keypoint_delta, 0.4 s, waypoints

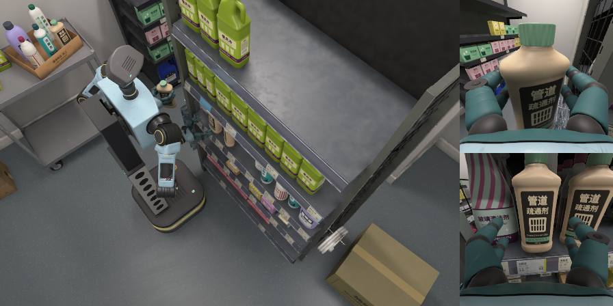R -192 1559 1019, 82 0 57, 57 0 -82, 100, tips 19 -58 131, 19 58 131, -19 58 131, -19 -57 131. L -412 1519 1234, 51 0 86, 86 0 -51, 79, tips 18 48 131, 19 -47 131, -19 -47 131, -19 47 131. Base. Camera 1655, -3 88 48, 100 3 0

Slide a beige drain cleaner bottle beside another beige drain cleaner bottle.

R559500539502500497498500505i500500500m500500500r500500500 L500499500488501508514500493t500473498i499539494m500539495r499463494 B500500500
